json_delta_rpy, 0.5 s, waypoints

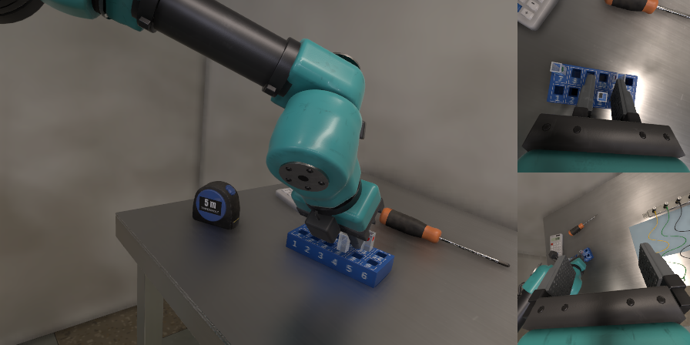R 684 -392 345, 78 6 -63, -10 -97 -23, 94. L 797 -158 55, 68 16 -72, 22 -97 0, 26. Camera 383 -447 284, 61 73 -31, 78 -61 10

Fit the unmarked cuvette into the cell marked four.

{"right": {"position": {"x": 0.0, "y": 0.0, "z": 0.1}}, "left": {"position": {"x": -6.0, "y": -1.1, "z": 39.2}, "rotation": {"roll": 0.1, "pitch": 0.0, "yaw": -0.1}}}
